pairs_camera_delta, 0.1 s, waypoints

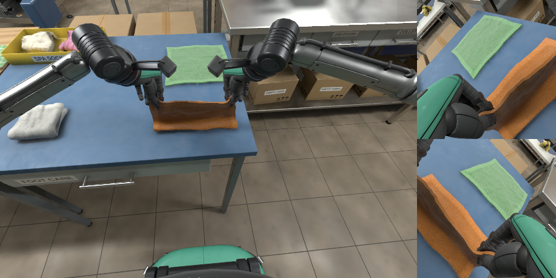R 63 -105 523, -1 62 79, -35 -74 58, 0, tips 15 41 124, 22 51 126, 5 50 126, -13 47 122, -28 49 109. L -139 -97 513, 0 61 79, -17 78 -60, 0, tips 17 -42 124, 22 -52 126, 4 -48 126, -12 -47 122, -28 -49 109. Base. Head -5 47. Camera 1265, 1 -57 -82

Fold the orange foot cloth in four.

R: position x=+1 y=+4 z=-4 rotation rx=+1.2 ry=-0.2 rz=-0.3 thumb thumb_x=+6 thumb_y=+39 thumb_z=-22 index index_x=-4 index_y=-24 index_z=-12 middle middle_x=+0 middle_y=-11 middle_z=-6 little little_x=+0 little_y=+1 little_z=+0 | L: position x=+1 y=+4 z=-4 rotation rx=+1.3 ry=+0.0 rz=+0.1 thumb thumb_x=+4 thumb_y=-37 thumb_z=-22 index index_x=-3 index_y=+25 index_z=-13 middle middle_x=+1 middle_y=+12 middle_z=-7 little little_x=+0 little_y=+0 little_z=+0 | base forward=+0 left=+0 turn_left=+0.0 | head pan=+0.5 tilt=-0.1
